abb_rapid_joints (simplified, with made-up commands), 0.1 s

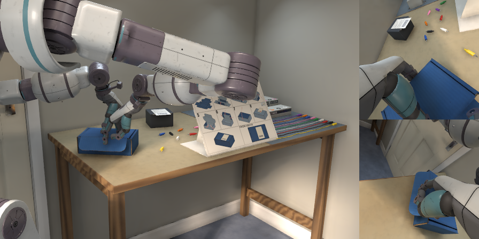R joints 70 60 -81 118 76 -47 -34, 529 -158 74, 16 -8 -98, 9 99 -7, 0, tips 45 96 117, 41 138 148, 7 50 80. L joints 63 22 -65 100 37 -91 57, 634 -55 78, -28 3 -96, -95 11 28, 119, tips 22 13 152, 30 -129 154, 5 -130 155. Torso joints 540. Base. Camera -807 -721 557, 93 24 -26, 25 -97 1
T_ROB_R: MoveAbsJ [70.5,60.4,-81.2,118.4,75.9,-47.1,-33.8], v10, fine, tool0;
T_ROB_R: g_MoveTo 0.0;
T_ROB_R: Set_thumb [44.8,95.7,117.2];
T_ROB_R: Set_index [41.2,138.2,148.4];
T_ROB_R: Set_middle [7.2,49.9,80.1];
T_ROB_L: MoveAbsJ [63.2,21.9,-65.0,100.2,36.7,-91.1,57.3], v10, fine, tool0;
T_ROB_L: g_MoveTo 119.0;
T_ROB_L: Set_thumb [22.0,13.2,152.1];
T_ROB_L: Set_index [29.9,-129.1,153.7];
T_ROB_L: Set_middle [5.4,-130.4,154.9];
Set_torso [539.7];
Set_base [0.0,0.0,0.0];

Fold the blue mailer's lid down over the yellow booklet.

T_ROB_R: MoveAbsJ [71.1,59.3,-81.4,117.4,74.5,-48.5,-32.8], v80, fine, tool0;
T_ROB_R: Set_thumb [44.9,96.5,117.6];
T_ROB_R: Set_index [40.2,136.2,149.2];
T_ROB_L: MoveAbsJ [65.3,20.3,-64.4,96.4,42.2,-93.7,55.4], v200, fine, tool0;
T_ROB_L: Set_thumb [22.1,13.2,152.5];
T_ROB_L: Set_index [30.3,-130.2,154.0];
T_ROB_L: Set_middle [5.5,-129.7,154.8];
Set_base [0.1,0.1,0.0];
